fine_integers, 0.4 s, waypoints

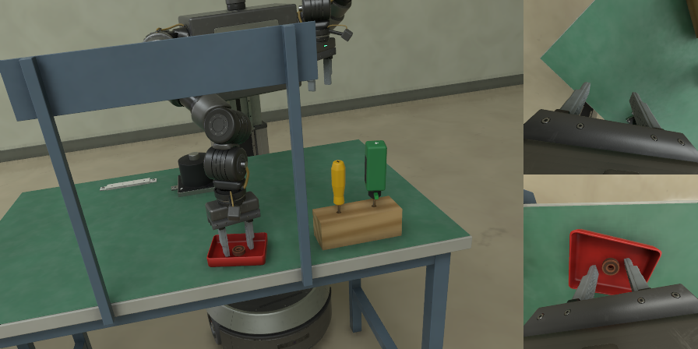R 658 -262 20, 0 0 -100, 0 -100 0, 48. L 370 121 282, 0 0 -100, 47 -88 0, 72. Base. Camera 1496 -473 575, -87 30 -41, 36 93 -10
65802,-26225,2017,31399,18,-12,4760,36959,12058,28236,30457,7642,-4,7179,0,0,0

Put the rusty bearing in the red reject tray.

63054,-27890,12419,31404,22,12,4760,36959,12068,28240,30456,7642,-2,7179,18,0,0
